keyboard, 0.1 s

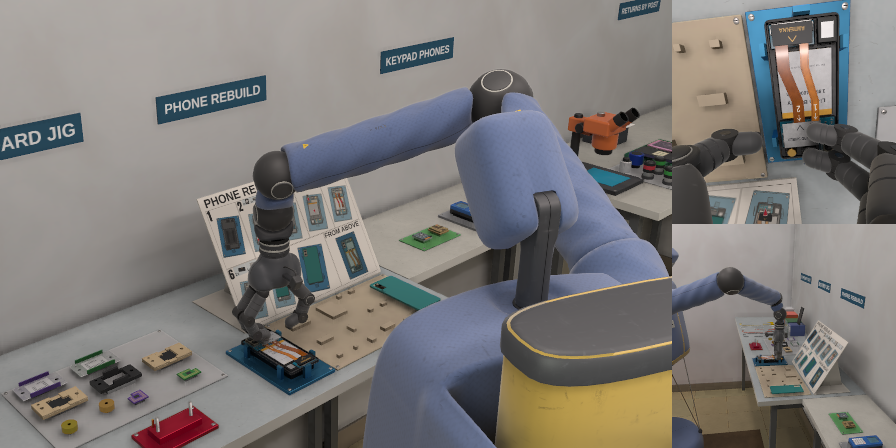R -115 895 1519, 0 100 0, -83 0 -56, 44, tips 0 -34 159, 15 33 160, -15 32 160. Base. Camera 935, 0 40 92, 100 -1 0

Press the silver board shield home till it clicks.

> d2 f4
